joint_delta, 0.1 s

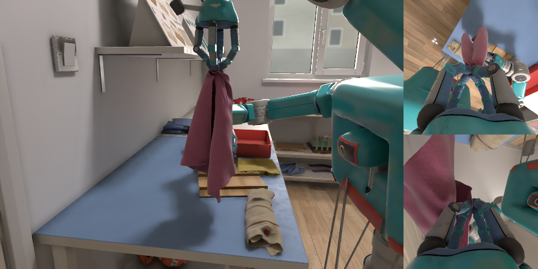R joints 68 46 -55 96 142 -56 -117, 423 -4 161, -35 90 -26, -73 -9 68, 0, tips 0 -4 124, 8 0 126, 0 8 127, -7 0 126. L joints 134 35 -86 65 -51 104 53, 453 48 368, 0 1 -100, 99 -13 0, 4, tips 0 8 119, 8 0 120, 0 -9 120, -8 0 120. Torso joints 296. Base. Camera 405 646 371, 12 -96 -24, -99 -13 0

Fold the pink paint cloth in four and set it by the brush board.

R515513493509491502520500t500524483i464500468m500461469r535500468 L499509497511502497515496t500488492i477500484m500523484r523500484 B500500500
